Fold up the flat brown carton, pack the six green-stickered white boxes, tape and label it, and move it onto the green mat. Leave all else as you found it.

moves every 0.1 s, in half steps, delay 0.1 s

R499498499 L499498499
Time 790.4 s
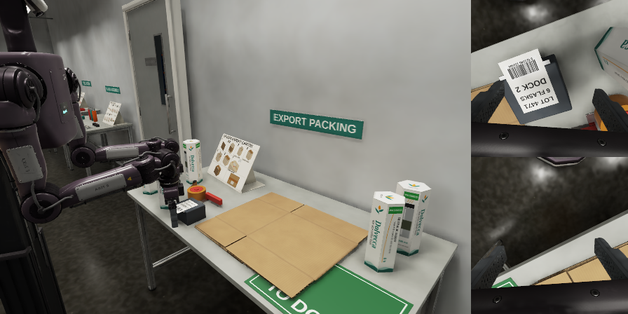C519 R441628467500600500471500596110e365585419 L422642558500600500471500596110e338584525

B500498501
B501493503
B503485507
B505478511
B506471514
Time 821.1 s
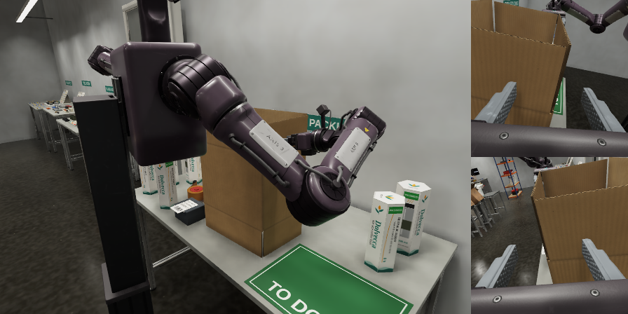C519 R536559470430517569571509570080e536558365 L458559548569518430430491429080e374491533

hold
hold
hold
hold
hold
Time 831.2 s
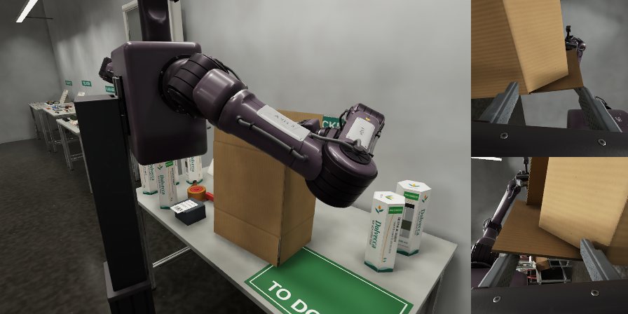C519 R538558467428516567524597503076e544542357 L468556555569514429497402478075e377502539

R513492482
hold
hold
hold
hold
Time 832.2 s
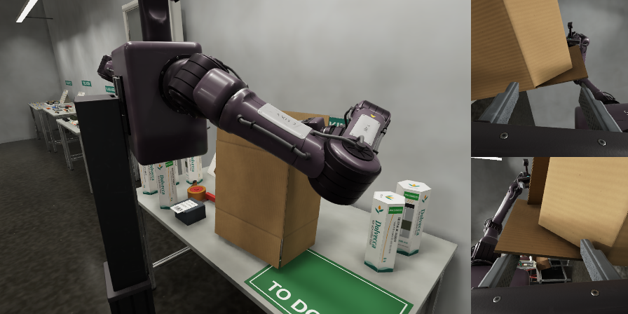C519 R537556468427516567525597504076e544543358 L465556554569515429487406468080e376499538

R455502540 L479502492520504481500
R454502541 L482502492520504481500
R459502536 L483502491520502481500
R467502529 L483502491520502481500
R475502518 L483500488520504481500
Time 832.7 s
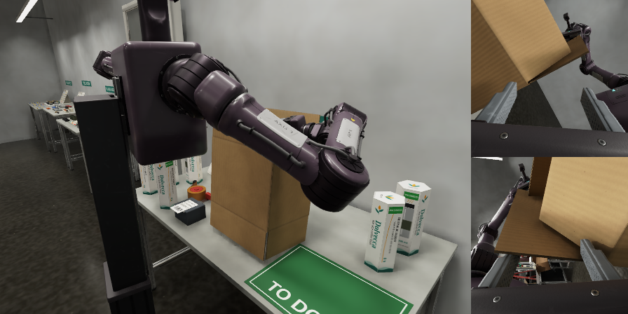C519 R526556479428516567525597504076e542549363 L460557553570516430469419451080e374495535

R484502507499500499500 L483500488519504482500
R487504495515496483500 L485502487520504481500
R486506485529492467500 L485502487520504481500
R486506483538492461500 L486500485520504481500
R488506481539492463505 L486500485520502481500
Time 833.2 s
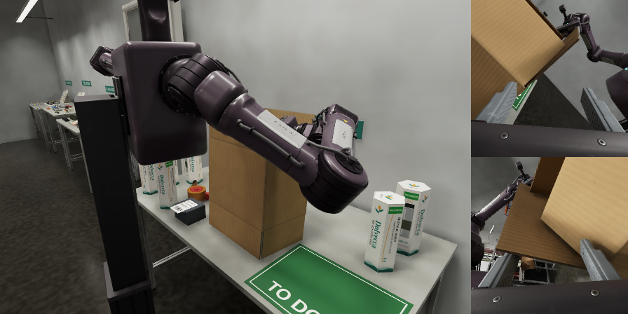C519 R522558478428517567543587524075e542549360 L456558550570517431454437438080e373492533

R486506480538490464500 L488502484519502482500
R486508480535490467500 L488500484519504482500
R492510483533492468500 L491500484520504481500
R498510483533492468500 L491502484520504481500
R509504478532492470500 L491502481520504481500
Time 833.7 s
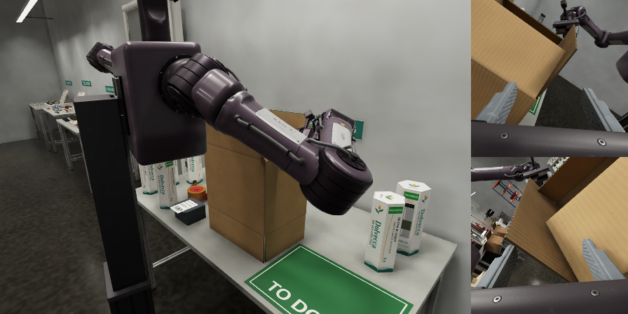C519 R520561474428517567563556554080e541546355 L454559546571518432442459429080e373488530

R522496471532492470500 L491500481520504481500
R538494464532492470500 L492500480520504481500e495496491
R549494462532492470500 L492500480520504481500e495496491
R549494467529492473500 L491500481520502481500e500490494
R539494474525494477500 L492502483519502482500
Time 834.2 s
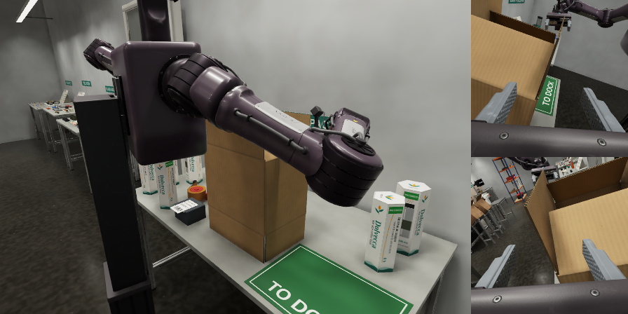C519 R531560466428517567569518570080e542538351 L451559542572518433435485426080e372485528

R519496485515496486500 L495500489512502489500
R504498493 L497498494
R497498497501500499500
hold
hold
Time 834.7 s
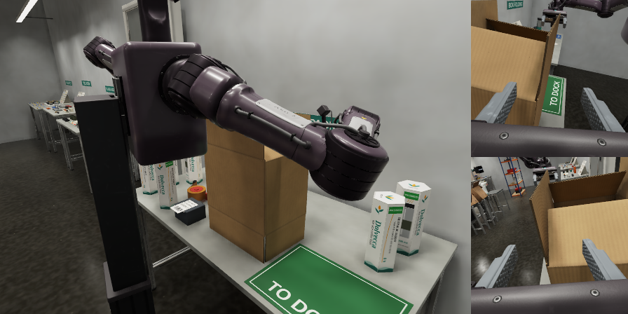C519 R533559464428517567569508572080e543537350 L451559541573518434434492426080e372484528

hold
hold
R499500499
hold
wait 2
R490504512500504500500 L533504488500506500500
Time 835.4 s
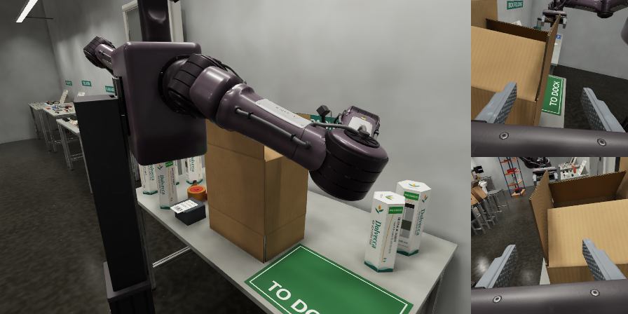C519 R533559465428517567569508572080e543537350 L451559541573518433434492426080e372485528

R481510526500510500500 L568508482500510500500
R479514531500512500500 L581512484500510500500
R482514528500510500500 L573514487500510500500
R477512528498506504500 L554514476497506503500
R469512529496504507500 L536512466496500507500
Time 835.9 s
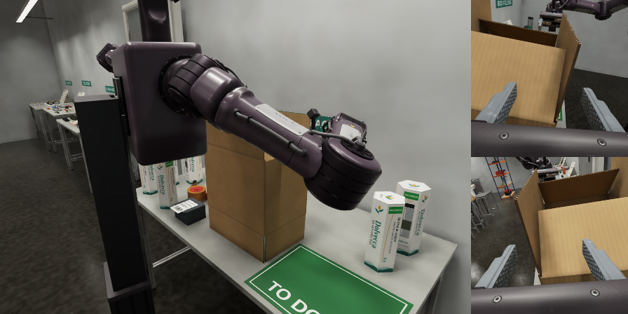C519 R528563473433517573575510566080e541542351 L470563537566517427427490432080e380491539

R470518526494502505500 L524516467496496507500
R475524518494502505500 L518522472494496505500
R486528511493502507500 L513528482494498505500
R493530507493502507500 L507532490494498508500
R501536501494502505500 L503536497494498508500
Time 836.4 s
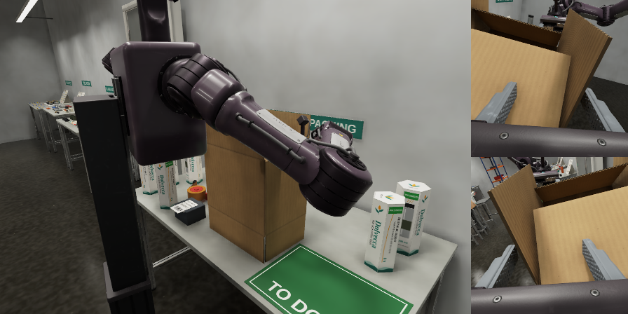C519 R522569479434517573575518564080e540547356 L475569531567517427430483431080e382494542

R503540497493502507500 L500538500494498508500
R504534496488504511500 L499532501491498514500
R506526497483504514500 L499524501488496519500
R506516497
L497514500495498513500
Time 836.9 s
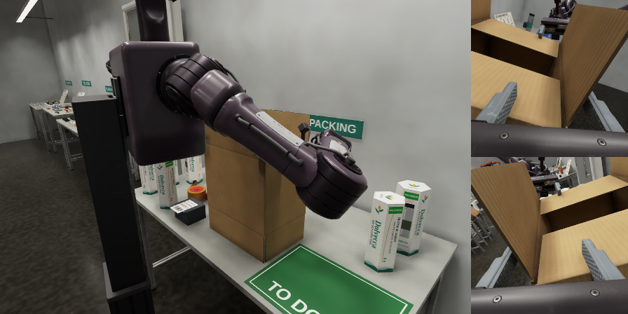C519 R522573479433515573574525562080e540549357 L475573531567516427431476432079e384498545

hold
hold
R507508502472506526500 L503504503476494530500
R511498506455512545494 L508494506459490550495e487510493
R517496512446514554500 L514492512449486559500e487510493
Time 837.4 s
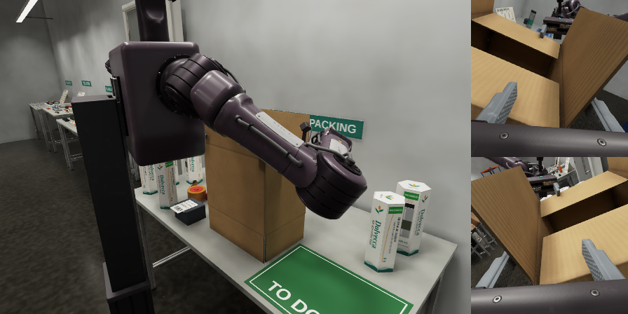C519 R523570480433516573571543556080e540549359 L476571532566517427438458434079e383498544

R522500515442514558484 L518496516446484562484e497514500
R525506518443514559500 L521504519447484564500e500520503
R528512518445516558490 L522512523449484562474e508522509
R529516519447516555490 L519514520447486558500
R525522515450514552480 L518516519450486555490
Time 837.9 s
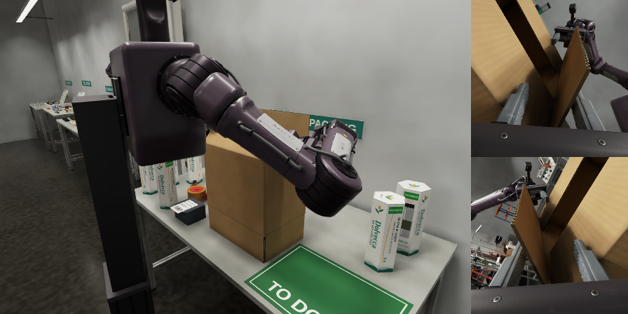C519 R529569486433516573541589518050e541552366 L482569536566517427478411460050e384502545

R520524509453512547500 L514520517457486551490
R517522506458512543490 L511518514462488547488
R514524503462512539490 L508522512465488541500
R511520503469510532500 L505516509474490533500
R507518499480506519500 L501514504485494522500
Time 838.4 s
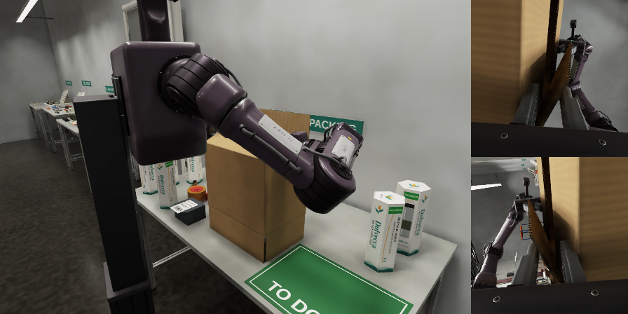C519 R533572489433516573505599484026e541555372 L486572540566517426516402492025e387506548

L500514503494496511500
hold
hold
R503504492500500492500
R506492486503498483509
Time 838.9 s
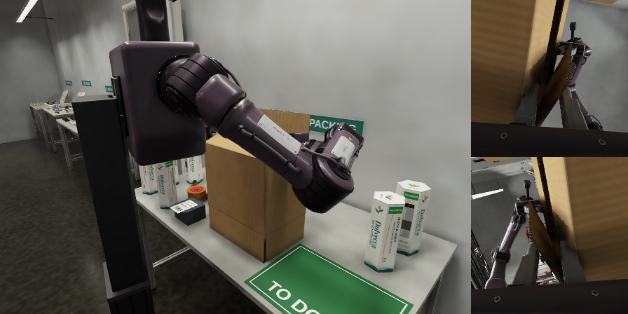C519 R533571489433516573505598482027e541555372 L486572540565517426519402495025e387507548

R518488478498498477500
R526488472488498476518
R525490480468498467500
R521494491450500453514e552418523
R513502502443500449500e560396543
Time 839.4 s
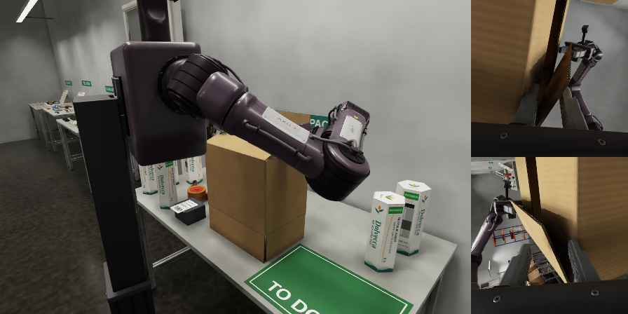C519 R539569484442550564533587463055e549542372 L486572540566517426519402495025e387506548

R505510509446500452500e552394564
R503514509460500463500e534414559
R501514504475500477500e519440543 L494512500
R500512500486500488500e508466523 L493502501507500499500
R499506499e503482506 L489490505514500495500
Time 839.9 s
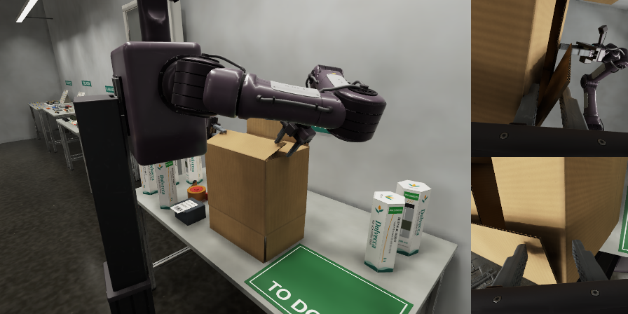C519 R540572486462582543555557439056e557522383 L486572540566517426518402493026e387506548

R499504499 L480488516520502498500
L474490528524502505500
R497502497 L474490533525502515500
R497504497e500494500 L476482533525502521473
R497514497e500496500 L499456525525500521500
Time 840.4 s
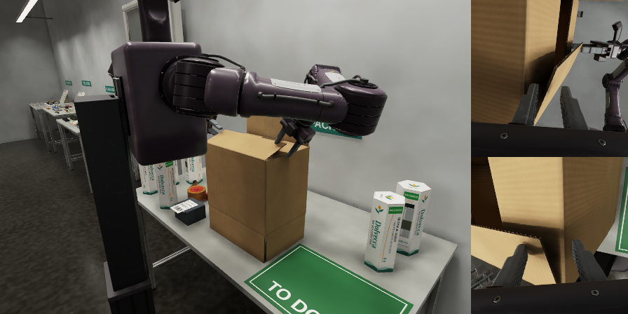C519 R540573486462582542555557439056e558520383 L480569548562538431525407472027e384499544

R497526497 L526430516523498519500
R497532497 L549430503519498515500
R497534497 L567442492515498510500e523526525
R497532497 L578450484511498509500
R496528496 L584452478511498509500
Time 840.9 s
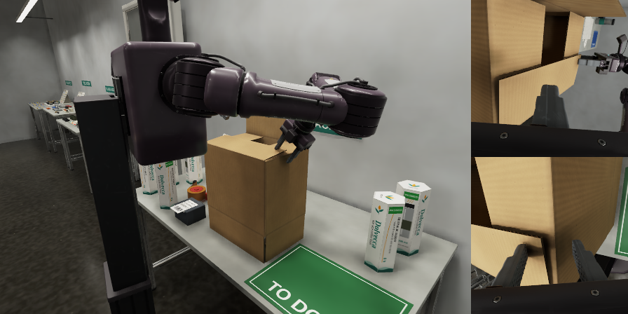C519 R540579486462582543555557439056e557523383 L494552550557557441538418458000e387501548

R496520496 L586456477513498507500
R496514496500500500500 L586456477513498507500
L584458478511498509500
L585462480511498509500e622538539
L591474483511500509500e620504525
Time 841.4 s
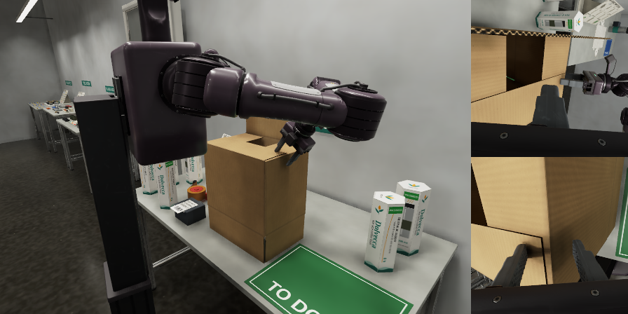C519 R540580486461581544555558440056e557523382 L518541545553567448545426450000e412514559

L595482487513500507500e616480518
L596492492511498506500e606472507
L595502493510498507500e602462497
L584514490508498506500e582462494
L567526486508498503500e560472490
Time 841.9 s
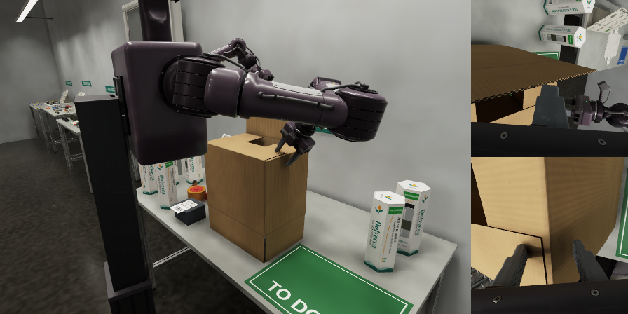C519 R540580486461581544554559440057e557523382 L544540542548575455550435444000e440506560

L537548478504498502500e528490495
L511562471
L496546479
L495518491
hold
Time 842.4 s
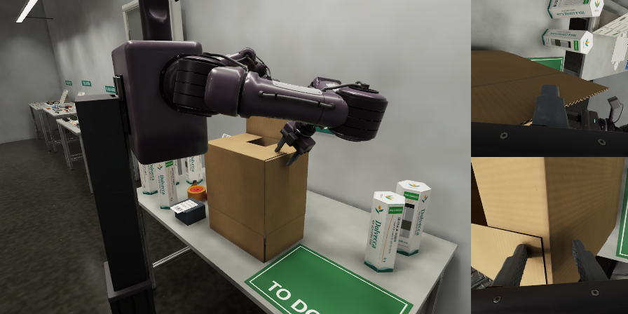C519 R540580486461581544555559440056e557523382 L549550538548577457551436443000e442507560

R496512496
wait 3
L497500500
hold
L499500499
hold
hold
L481500482
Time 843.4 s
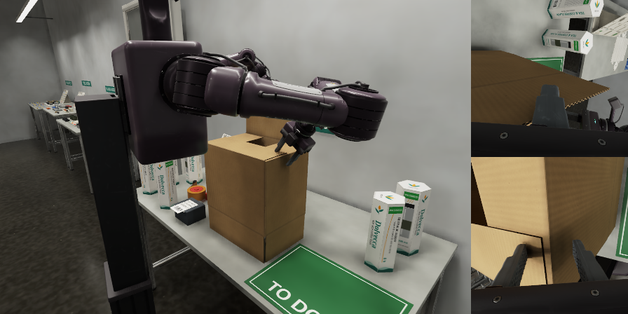C519 R540580486461581544555559440056e557523382 L549551538548577457551436443000e442507560

L460502466
L452506460
L449512457
L447524459501500501500
L450534459
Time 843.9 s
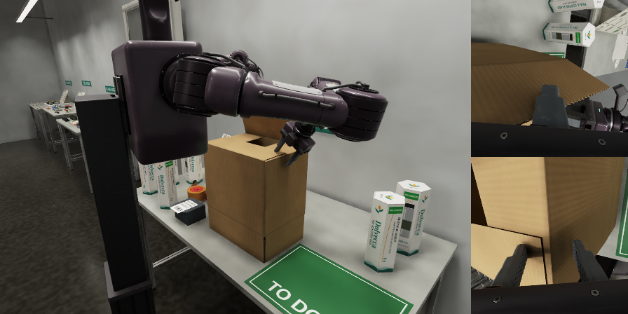C519 R539580486461581543555559440056e557523382 L539552530549576458551436443000e430510561

L456544462
L460552466
L467556474
L474556481
L481552488
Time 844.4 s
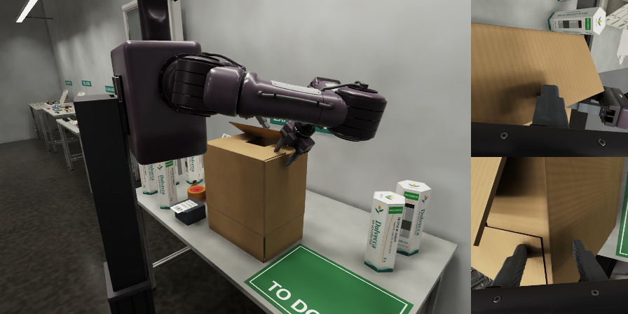C519 R539580486461581544555559440057e557523382 L529564521549576458551436443000e421513560

L486546494
L490540498
L493532501
L496522501
R499508496
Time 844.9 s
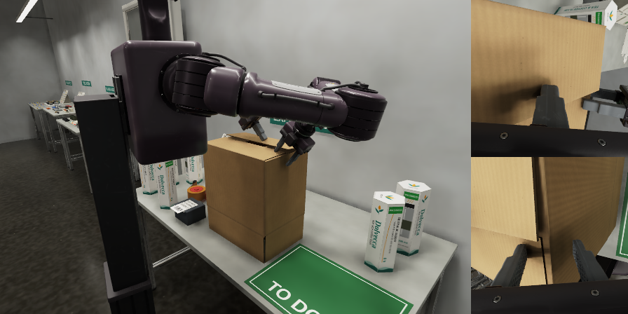C519 R540580486461581544555559440057e557523382 L528573519548576457551436443000e420515560

R497488494 L497486503
R496464493 L500460506
R488438487 L507438513
R482426475e505460485 L512426519e521478502
R481418463e502446470 L515418530e525476504
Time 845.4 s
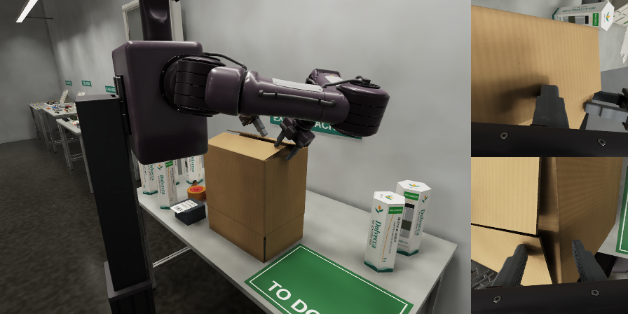C519 R538571485462582543555558439056e558518380 L529564522548577457552436443000e421512561

R484416451e497436459 L510414543e523476503
R503420442e493442452 L493420551
R520432443e489446453 L477432549
R515460464e491466476 L479460531
R505486487e497486497
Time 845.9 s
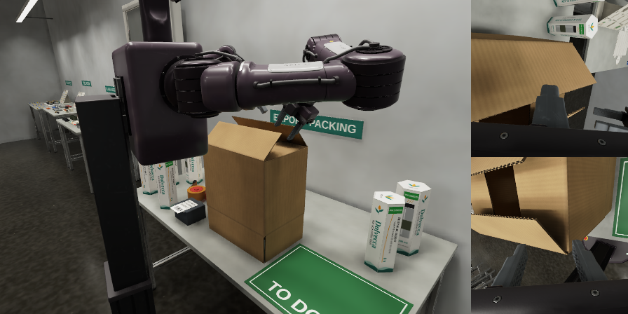C519 R539551472462582543555557439055e556503368 L528544534548577458552436443000e421507560

Re503498503
hold
hold
hold
L496496493
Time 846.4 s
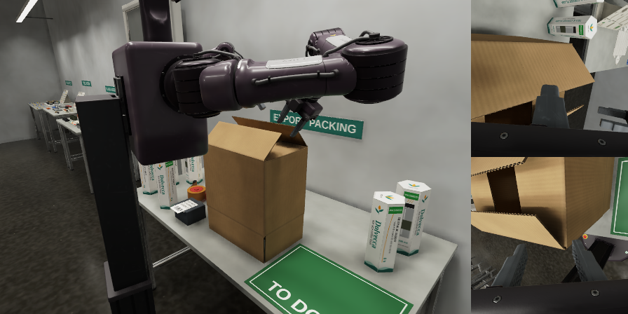C519 R540550472462582543555557439055e556503368 L528544535547577457552436443000e421507560

L496496493
R496500496
R499500496
hold
hold
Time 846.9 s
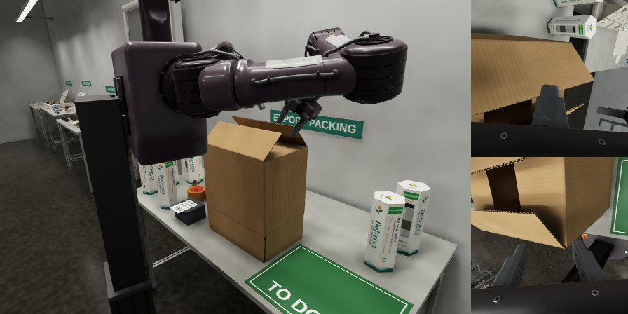C519 R540550471462582543555557439055e556503368 L527543534548577458552436443000e421507560

R497450497e497466506
R497410497e493438507
R497432497e494452505
R494476497
hold
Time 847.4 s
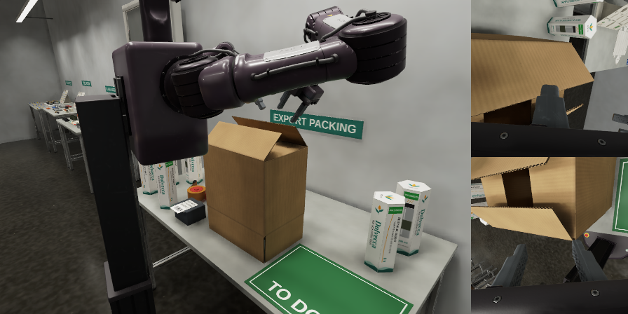C519 R539538471462582543555557439055e554494368 L527543534548577458552436443000e421506560

hold
hold
hold
B500502501
B501506504
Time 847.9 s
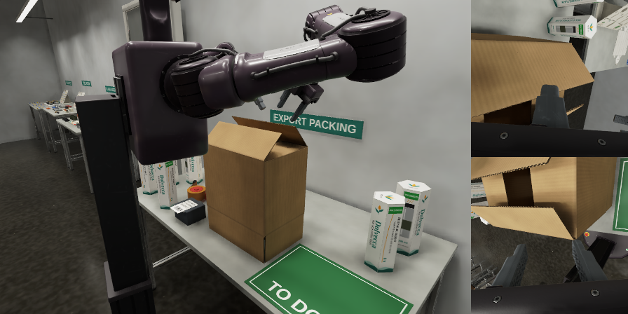C519 R540538471462582543555557439055e554494368 L527543534548577458552436443000e420506561

B502513507
B504520511
B505527514
B505534517
B506540520
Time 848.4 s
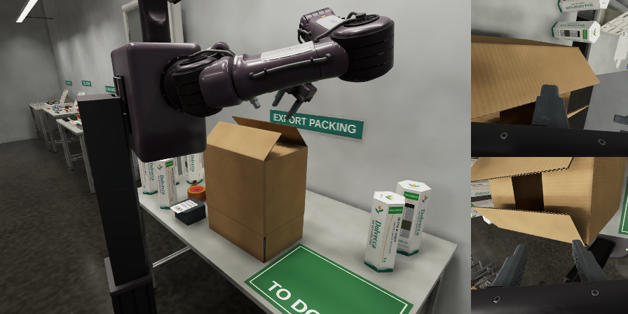C519 R535538484460582541557558442055e553494385 L520543547549577460554437444000e410506571

B507544523
B507548526
B507552528
B508555529
B509558530
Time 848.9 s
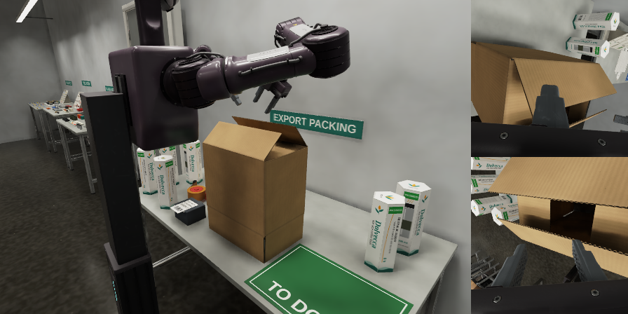C519 R519538518456582537563557447055e546494422 L498543579553577464559437450000e386506593

B509560531
B508560532
B508560532
R497498494 B509559531
B509557529
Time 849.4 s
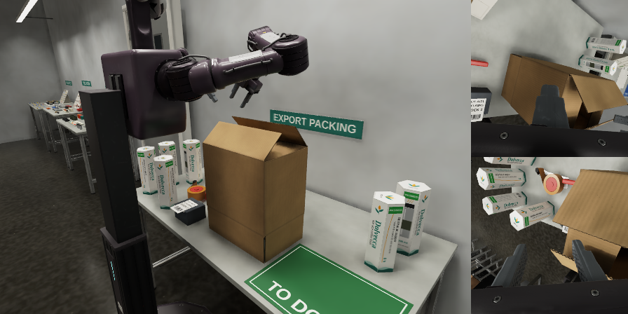C519 R494538558452582531569557455055e534494466 L466543616557577471565436458000e354506616

B508554528
B507551527
B507547525
B507543523
B506538520
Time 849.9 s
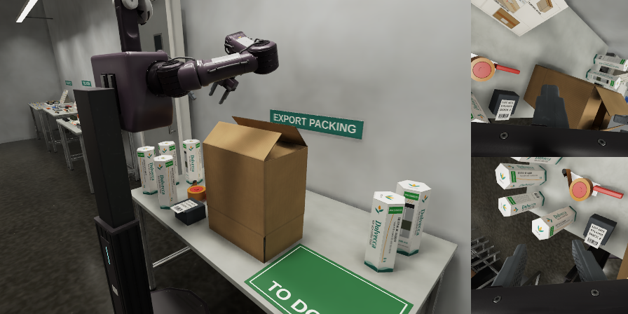C519 R470538590449582526573557462055e519494500 L436543644560577477568436465000e325506632

B505532517
B504525513
B503518509
B502511506
B501505503
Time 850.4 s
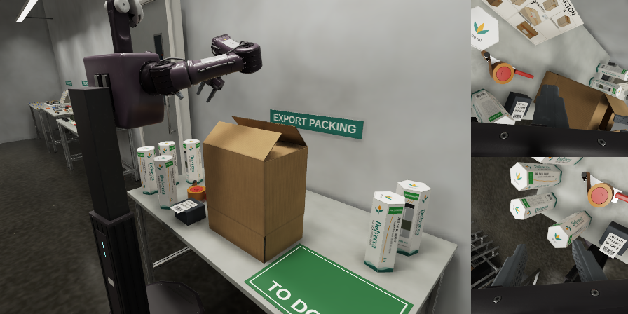C519 R456538605448582523575557466055e512494516 L419543658561577480570436468000e312506639

hold
hold
hold
hold
hold
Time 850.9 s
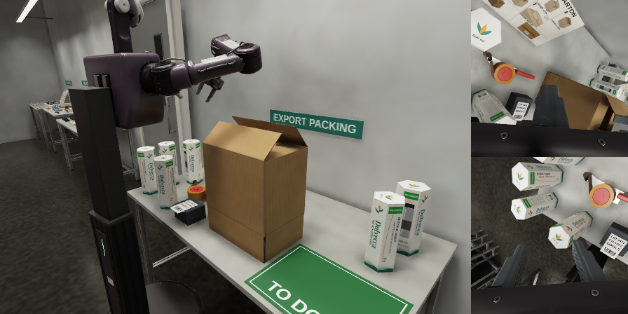C519 R456538605448582524575557467055e511494517 L419543658561577480570437468000e311506639

hold
hold
hold
R500546492499486493505
R500596489499474484500
